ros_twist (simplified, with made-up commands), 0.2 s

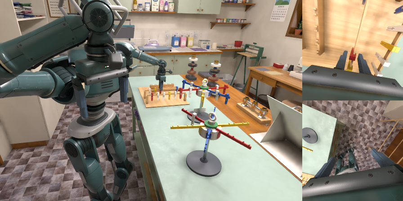R 331 -344 1291, -1 0 -100, -35 -94 0, 110. L 128 670 933, 0 0 -100, 57 -82 0, 32. Base. Camera 602 -693 1511, -34 83 -44, 92 39 3

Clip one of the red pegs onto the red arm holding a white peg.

right_twist: {linear: {x: 0.000, y: 0.000, z: 0.000}, angular: {x: 0.00, y: 0.00, z: 0.00}}
right_gripper: {position: 0.110}
left_twist: {linear: {x: 0.000, y: -0.001, z: -0.002}, angular: {x: 0.03, y: 0.03, z: 0.00}}
left_gripper: {position: 0.000}
cmd_vel: {linear: {x: 0.000, y: 0.000}, angular: {z: 0.00}}
